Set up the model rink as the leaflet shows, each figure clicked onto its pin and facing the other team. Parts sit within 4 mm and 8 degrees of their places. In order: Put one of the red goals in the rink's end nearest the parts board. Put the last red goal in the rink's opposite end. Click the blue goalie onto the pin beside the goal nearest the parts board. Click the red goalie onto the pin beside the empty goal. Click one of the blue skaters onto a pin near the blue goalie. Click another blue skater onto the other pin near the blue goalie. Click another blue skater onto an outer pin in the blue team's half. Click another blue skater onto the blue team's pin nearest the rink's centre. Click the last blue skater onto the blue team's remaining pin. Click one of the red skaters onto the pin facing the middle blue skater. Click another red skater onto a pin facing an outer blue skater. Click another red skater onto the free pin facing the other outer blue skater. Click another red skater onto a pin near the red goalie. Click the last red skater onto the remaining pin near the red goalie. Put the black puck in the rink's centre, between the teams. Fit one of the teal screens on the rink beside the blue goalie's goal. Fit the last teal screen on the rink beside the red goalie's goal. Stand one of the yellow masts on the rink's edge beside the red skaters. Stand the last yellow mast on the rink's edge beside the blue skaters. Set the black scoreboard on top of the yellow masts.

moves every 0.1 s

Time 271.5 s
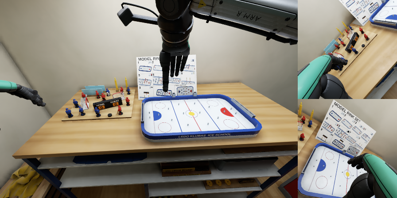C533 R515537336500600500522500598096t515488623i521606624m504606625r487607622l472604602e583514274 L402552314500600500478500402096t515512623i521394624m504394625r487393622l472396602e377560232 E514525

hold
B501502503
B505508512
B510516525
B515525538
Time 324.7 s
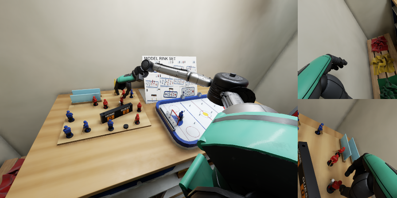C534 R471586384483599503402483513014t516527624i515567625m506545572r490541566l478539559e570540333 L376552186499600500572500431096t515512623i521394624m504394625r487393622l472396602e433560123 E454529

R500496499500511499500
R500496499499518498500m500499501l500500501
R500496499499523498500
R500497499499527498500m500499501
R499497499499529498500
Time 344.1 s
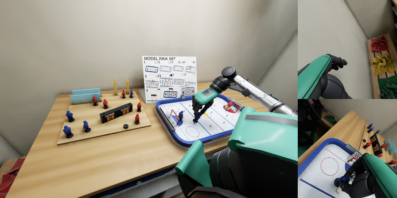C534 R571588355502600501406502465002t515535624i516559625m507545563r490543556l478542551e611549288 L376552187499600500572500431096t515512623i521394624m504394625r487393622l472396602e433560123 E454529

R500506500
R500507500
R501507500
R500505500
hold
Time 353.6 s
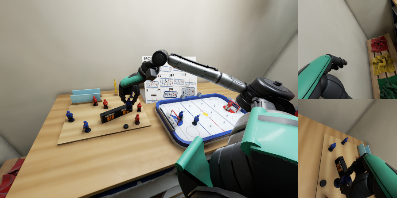C534 R489571349498600500401498515008t515531624i516562625m507545562r490543556l478542551e590538321 L376552187500600500572500431096t515512623i521394624m504394625r487393622l472396602e433560123 E454529

R556500521500523499500e533523465
R556501521500523499500e529525465
R556501521500523499500
R556502522500523499500
R556502522501523499500
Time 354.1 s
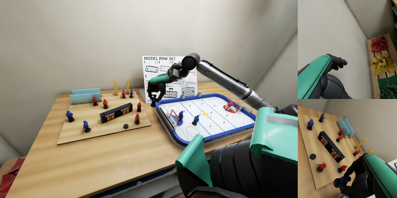C534 R518572360498600501415498553008t515531624i516562625m507545562r490543556l478542551e604548303 L376552186499600500572500431096t515512623i521394624m504394625r487393622l472396602e433560123 E454529

R557504521501523499500e513512470
R556505521500523499500t503515496e512512471
R556506521500523499500e508509476
R555509521500523499500e508507476
R554512520500523499500e506506479
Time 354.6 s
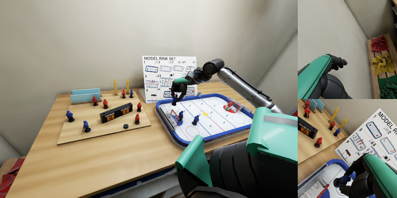C534 R546576370499600501444499583008t516531624i516562625m507545562r490543556l478542551e610554289 L376552186499600500572500431096t515512623i521394624m504394625r487393622l472396602e433560123 E454529

R550516519500521500500e505505481
R545522516500518500500e503506484
R534524512501514499500
R520523507501508499500
R508517503500504499500
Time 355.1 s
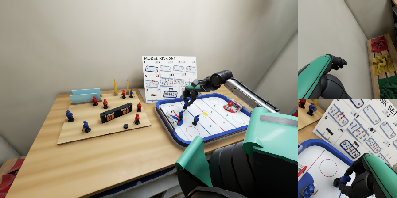C534 R563586377499600501466499594008t516531624i516562625m507545562r490543556l478542551e612556281 L376551186499600500572500431096t515512623i521394624m504394625r487393622l472396602e433560123 E454529

R502509501500501500500
hold
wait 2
R500501500500500499500
R501503500500500498500
R501505500
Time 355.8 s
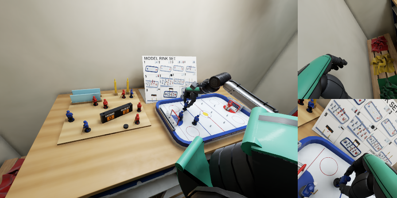C534 R564588377501600501466499594008t516531624i516562625m507545562r490543556l478542551e612556281 L376551186499600500572500431096t515512623i521394624m504394625r487393622l472396602e433560123 E454529

R500506500500499499500
R500507500
R500507500
hold
hold
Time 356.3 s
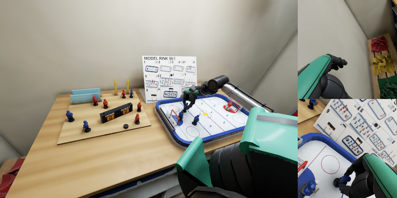C534 R564591377501600501465499594008t516531624i516562625m507545562r490543556l478542551e612556280 L376551186499600500572500431096t515512623i521394624m504394625r487393622l472396602e433560123 E454529

R500500500
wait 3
R500502500
R500505500
R500508500
R500510500e499504499
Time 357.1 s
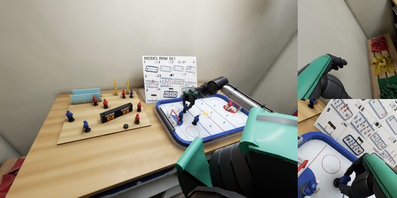C534 R564593377501600502465499594008t516531624i516562625m507545562r490543556l478542551e612556280 L376552186499600500572500431096t515512623i521394624m504394625r487393622l472396602e433560123 E454529

R500509500
R501507500
R501502500
R501497500
R500497500
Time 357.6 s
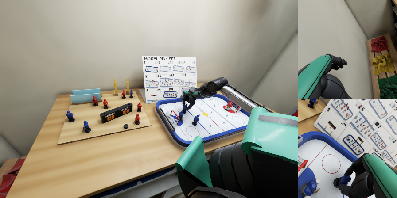C534 R564593377501600502465499594008t516531624i516562625m507545562r490543556l478542551e612557280 L376552187499600500572500431096t515512623i521394624m504394625r487393622l472396602e433560123 E454529

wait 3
Rt501511497i501489497
R500499500t500504499i500496499
Rt500499500i500501500
Rt500499500i500501500
Rt500498500i500502500
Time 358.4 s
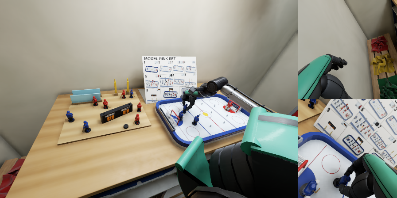C534 R564593377501600502465499594011t516529625i516564626m507545562r490543556l478542551e612556280 L376552187499600500572500431096t515512623i521394624m504394625r487393622l472396602e433560123 E454529

R500498500t500498500i500502500
R499490499t500495500i500505500m500499502r500499502l500499501
R495480499500499500500t500494500i500506500m500499506
R481476496500494500500t499495500i499505500m500500507r500500505l501498505e498499510
R465477493500489500500t499498500m500500506r500499504l501499503
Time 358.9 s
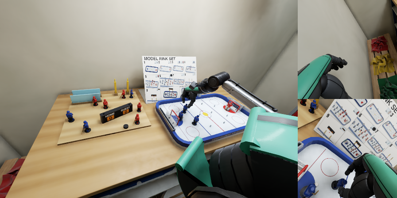C534 R561586377501600502463499593019t516523625i516570626m507544567r490542558l478540553e611555282 L376552187499600500572500431096t515512623i521394624m504394625r487393622l472396602e433560123 E454529

R453483491500486500500m500500506r500499507l500500504
R447487490499485500500l500499504
R444492489499484500500m499499503r500499504l501499504e492493527
R444493489500483501500r500500502
R444494490500483501500m500500501
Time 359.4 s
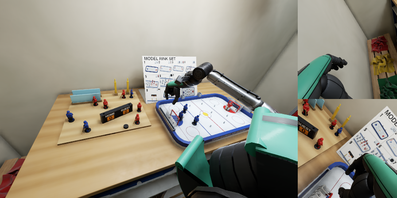C534 R534580371501600502439499579020t515522625i515571626m506543574r490540565l479539559e608552294 L376552187499600500572500431096t515512623i521394624m504394625r487393622l472396602e433560123 E454529

R444497489499483501500l500500501
R444498489500483501500
R444498489500483501500
R444498489500483501500
R445499489500483500500
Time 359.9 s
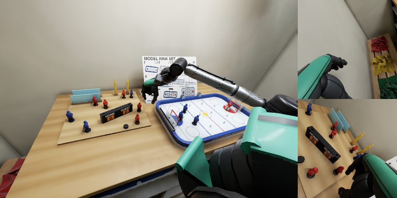C534 R506579365500600501418499558020t515522625i515571626m507544574r490541566l479539560e599544311 L376552187499600500572500431096t515512623i521394624m504394625r487393622l472396602e433560123 E454529

R445499489500483500500
R444499489500483501500
R444500489500483501500
R445501489500483501500
R445501489500484501500e457482526
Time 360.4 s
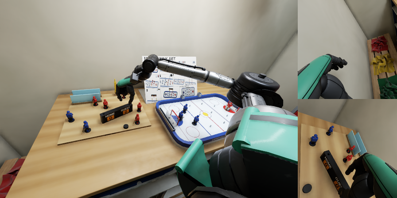C534 R478579359500600501405500530020t515522625i515571626m507544574r490541566l479539560e581535327 L376552187499600500572500431096t515512623i521394624m504394625r487393622l472396602e433560123 E454529

R444501489500484501500e455481523
R444500490500483501500
R444502490500483501500
R444503490500483501500
R445504489500484501500
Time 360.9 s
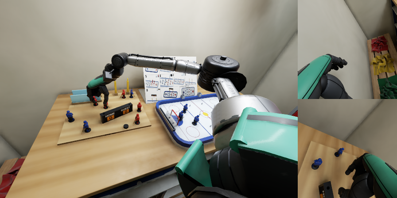C534 R449580354500600501400500501020t515522625i515571626m507544574r490541566l479539560e555528336 L376552186499600500572500431096t515512623i521394624m504394625r487393622l472396602e433560123 E454529

R445505489500484501500e443501505
R446506490500484501500e441504501
R449509491500484501500e443509497
R456511492500486501500e448512494
R468513494500490500500
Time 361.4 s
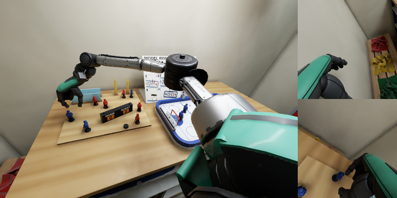C534 R423584348499600499404499473020t515522625i515571626m507544574r490541566l479539560e526531336 L376552186499600500572500431096t515512623i521394624m504394625r487393622l472396602e433560123 E454529

R480513496501494501500
R492510498
R498503500
hold
hold
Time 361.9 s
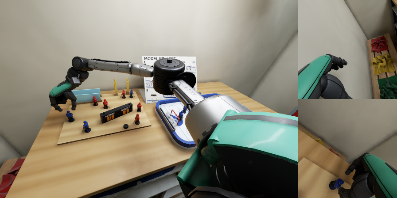C534 R417587347498600500405498468020t515522625i515571626m507544574r490541566l479539560e520534334 L376552187499600500572500431096t515512623i521394624m504394625r487393622l472396602e433560123 E454529

R500509500500499500500
R500518500
R500521500500499499500
R500515500
R500508500
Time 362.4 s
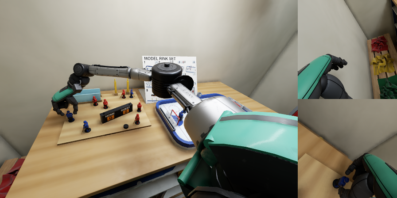C534 R417595347499600500406499467020t515522625i515571626m507544574r490541566l479539560e519537334 L376552186499600500572500431096t515512623i521394624m504394625r487393622l472396602e433560123 E454529

hold
hold
hold
R501500499500501501500t500506500i500494500
R501501499500503501500
Rt500506500i500493500
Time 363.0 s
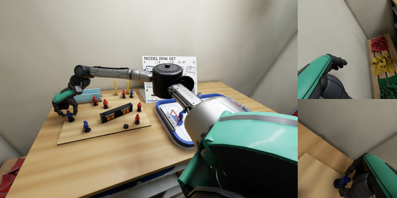C534 R417595347498600500405498469014t515526625i515567626m507544574r490541566l479539560e520538334 L376552186499600500572500431096t515512623i521394624m504394625r487393622l472396602e433560123 E454529

R501500500t500505500i500493500
Rt500505500i501493500
Rt500501499i500497499
Rt500507498i501493498m500500499r500500499l500500499
Rt501513496i502487496m500500497r500500497l501500497
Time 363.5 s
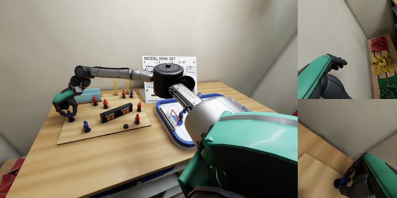C534 R417596347498600500405498470009t515529625i515562626m507544574r490541566l478539560e520538335 L376552187499600500572500431096t515512623i521394624m504394625r487393622l472396602e433560123 E454529

R500498500t501517495i502484495
R500495500m500500497r500500497l501501497
R503488500500501500500t502517495i503484494m500500497r500500497l501501497
R508481502500502500500m500500497e511487502
R519474506500505500500m500500497r500500497l500500498
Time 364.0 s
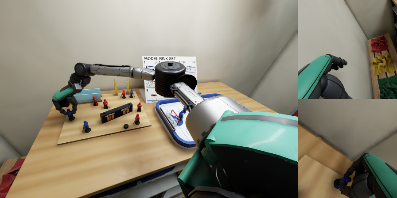C534 R419592347498600500404498471008t515530624i516561626m507544569r490541561l479540555e522535335 L376552187499600500572500431096t515512623i521394624m504394625r487393622l472396602e433560123 E454529

R532470509500509500500
R544473512500512500500m500500497r500501497l500500498
R551477514500514500500
R555483516499515500500m500500497r500501498l500501498e558490499
R556487516499515500500e556492495
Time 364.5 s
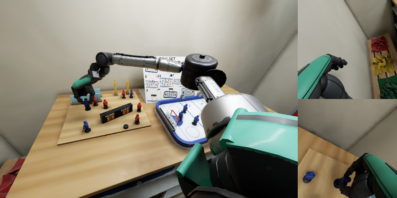C534 R440579354498600501400498491008t515530624i516561625m507544565r490541558l479540552e546528337 L376552187499600500572500431096t515512623i521394624m504394625r487393622l472396602e433560123 E454529

R557490516499515499500m500501498r499501498e556499491
R557491516500516499500
R558494516500516499500m500501499l500501499
R558496516500516499500
R558497516499516499500
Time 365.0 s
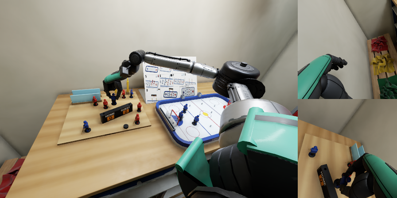C534 R469575362498600501402497519008t515530624i516561625m507545563r490542556l478542551e574531331 L376552187499600500572500431096t515512623i521394624m504394625r487393622l472396602e433560123 E454529

R558497516499516499500
R558498517500515499500
R558499517500515499500
R558500516500516499500
R558500516499516499500e526519472
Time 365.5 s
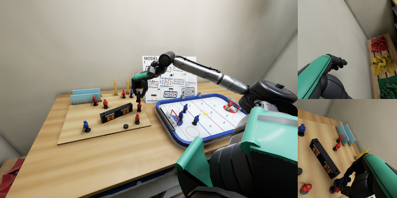C534 R498575370498600501411498545008t515530624i516561625m507545563r490542556l478542551e593540318 L376552186499600500572500431096t515512623i521394624m504394625r487393622l472396602e433560123 E454529

R558500516499516499500
R557500517500516500500
R557502516500516499500
R557502516500516499500e515514475
R558503516500516499500e512514477
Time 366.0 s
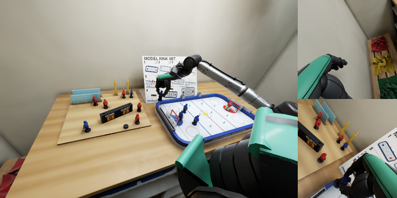C534 R528575379499600501427498569008t515530624i516561625m507545563r490542556l478542551e604548304 L376552187499600500572500431096t515512623i521394624m504394625r487393622l472396602e433560123 E454529

R558503516500515500500e510511479
R557504516500515499500e508508482
R557505516500516499500t503517495i502485495r500501500e507507483
R556508516500516499500e506505485
R556510515500515500500e505504487
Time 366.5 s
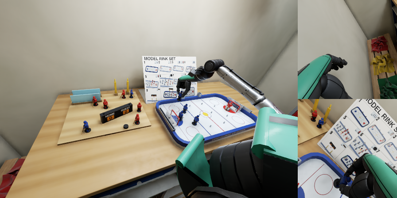C534 R557578387499600501449499586008t516530624i516561626m507545563r490543556l478542551e608553294 L376552187499600500572500431096t515512623i521394624m504394625r487393622l472396602e433560123 E454529

R551513514500514500500e503504491
R545516512500512499500e502505492
R531518509500509499500e502502493
R518518505501505499500e501502496
R507511502501502500500
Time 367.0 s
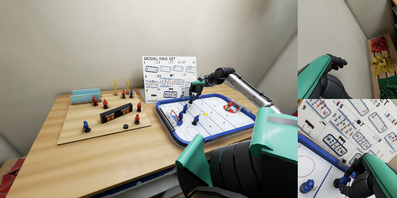C534 R576587393499600501465499594008t516530624i516561626m507545563r490543556l478542551e609555291 L376552187499600500572500431096t515512623i521394624m504394625r487393622l472396602e433560123 E454529

R502504500500501500500
R500500500
hold
hold
R500501501501500499500
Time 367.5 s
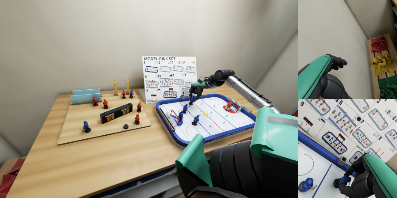C534 R577588393499600501466499594008t516530624i516561626m507545563r490543556l478542551e609555290 L376552187499600500572500431096t515512623i521394624m504394625r487393622l472396602e433560123 E454529

R500503501502500498500
R500505500
R500506500
R500507500
R500508500
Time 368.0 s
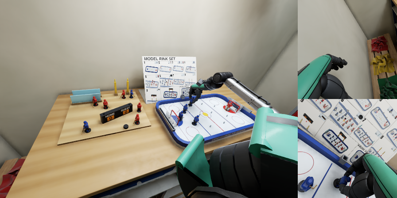C534 R577591393501600503466498594008t516530624i516561626m507545563r490543556l478542551e609555290 L376552187499600500572500431096t515512623i521394624m504394625r487393622l472396602e433560123 E454529

hold
hold
hold
R500502500
R500506500
R500509500
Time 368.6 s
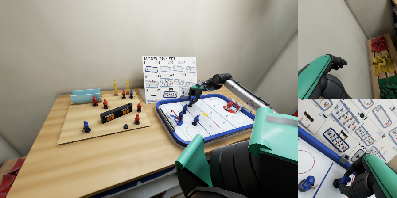C534 R577593393501600503466498594008t516530624i516561626m507545563r490543556l478542551e609555289 L376552187499600500572500431096t515512623i521394624m504394625r487393622l472396602e433560123 E454529

R500510500
R500510500
R501508500
R501503501
R501498501
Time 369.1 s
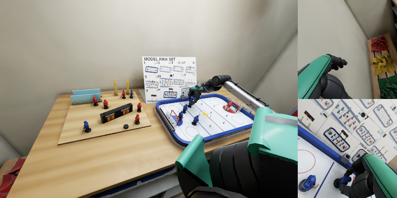C534 R577594394501600503466497594008t516530624i516561626m507545563r490543556l478542551e610555290 L376552187499600500572500431096t515512623i521394624m504394625r487393622l472396602e433560124 E454529

R501497501
R500498500
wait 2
R500499500t501509498i501492498
R500500500t501500500i500499500
Rt500499500i500501500
Rt500498500i500501500
Rt500498500i500502500
R500498501t500498500i500502500
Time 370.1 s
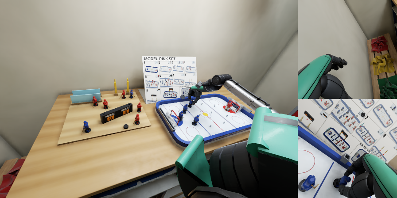C534 R577593393501600503466498594012t517527625i516564626m507545563r490543556l478542551e610555289 L376552187499600500572500431096t515512623i521394624m504394625r487393622l472396602e433560123 E454529

R499489501t499494500i499508500m500499504r500498503l500499503e499500503
R496477501500501500500t499495500m500500506r500497504e498501505
R489465502m500500506r500500505l501498506
R480459503499502501500t499499500m499500506r500499503l501499503
R468460506499502501500m499499505r500500502
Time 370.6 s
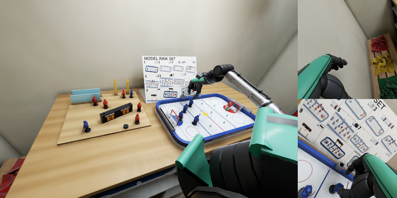C534 R573580394500600502468498595021t516522625i515572626m507545570r490541561l478540556e608553293 L376552186499600500572500431096t515512623i521394624m504394625r487393622l472396602e433560123 E454529

R457466508499503501500i500500499m500500502r500500502l500500502
R449474509499503501500m500500502r500500502
R445480510499504502500r500500502
R443487510500504502500r500500502l500500502
R443491510500504502500m500499501r500500502
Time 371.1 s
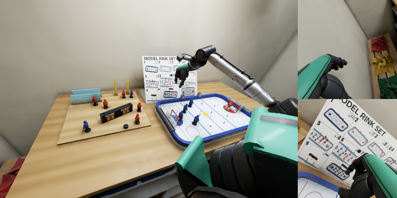C534 R547568398498600501474499596021t515522625i515572625m506544574r490541564l478540558e602544308 L376552187499600500572500431096t515512623i521394624m504394625r487393622l472396602e433560123 E454529

R443496510499503502500l501500501
R443498510499503502500
R442499510500504502500r500499501
R442500510500504502500
R442500511500504502500
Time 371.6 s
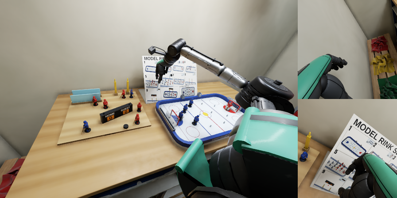C534 R518566403495600499480499598021t515522625i515572625m506543574r490540566l479540559e587536323 L376552187499600500572500431096t515512623i521394624m504394625r487393622l472396602e433560123 E454529

R442500510500504502500e461484526
R442499510500504502500e458483523
R443501510500504502500e457484521
R448513509500503502500
R456525508500503502500
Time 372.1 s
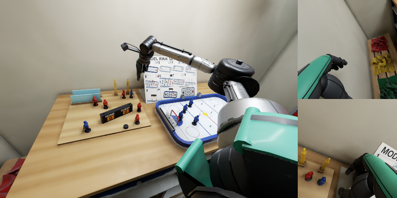C534 R489568408492600499486500599020t515522625i515572625m506543574r490540566l479540559e565529334 L376552187499600500572500431096t515512623i521394624m504394625r487393622l472396602e433560123 E454529

R473538505
R489543501
R500538500
R502527499
R501515500
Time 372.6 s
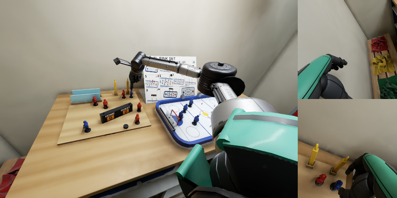C534 R481586409491600499488500599020t515522625i515572625m506543574r490540566l479540559e559533336 L376552186499600500572500431096t515512623i521394624m504394625r487393622l472396602e433560123 E454529

hold
R500500500
hold
R501501500
R501509500
